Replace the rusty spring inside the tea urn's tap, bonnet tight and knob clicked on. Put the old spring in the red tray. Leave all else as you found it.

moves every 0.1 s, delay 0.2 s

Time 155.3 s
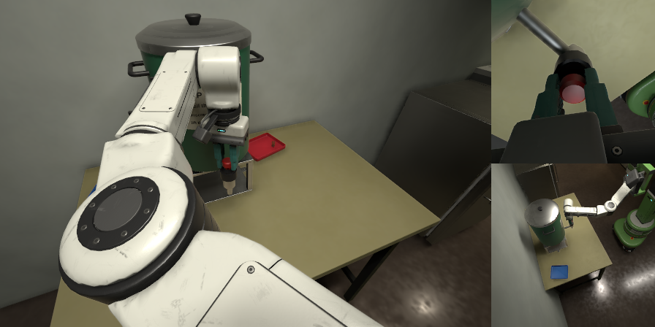C540 R489592358500600500597500476025e481542276 E480540

hold
R500501500
hold
R500501500
hold
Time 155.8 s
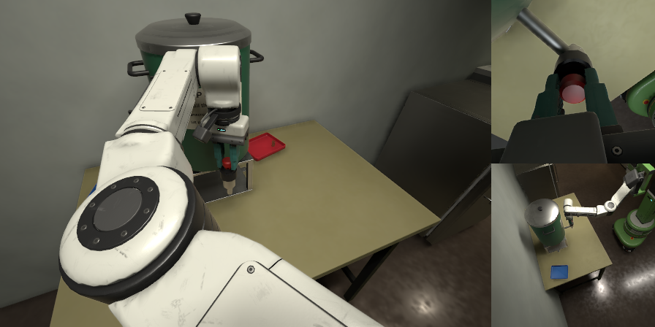C540 R489592358500600500597500476025e481541276 E480540

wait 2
R500500499
R500498499
hold
R501497500
hold
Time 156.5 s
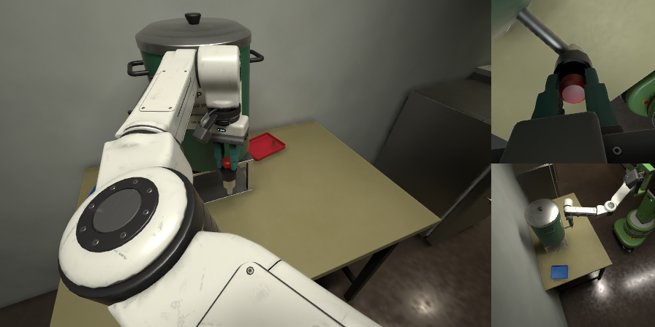C540 R489592358500600500597500476025e481541276 E480540

hold
R500499500
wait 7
R500500500500500500525
hold
hold
hold
hold
hold
